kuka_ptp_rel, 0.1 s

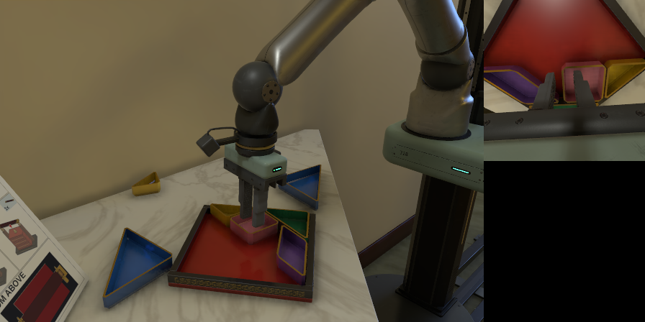R joints -6 47 -13 81 12 51 -5, 658 -25 69, 5 0 -100, -9 -100 0, 24. Torso joints 493. Camera 1093 437 449, -61 -68 -40, -74 67 -1

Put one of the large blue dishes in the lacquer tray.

PTP_REL {A1 0.94, A2 1.91, A3 0.45, A4 -4.05, A5 0.02, A6 -0.61, A7 -1.03}
GRIP(24.1)
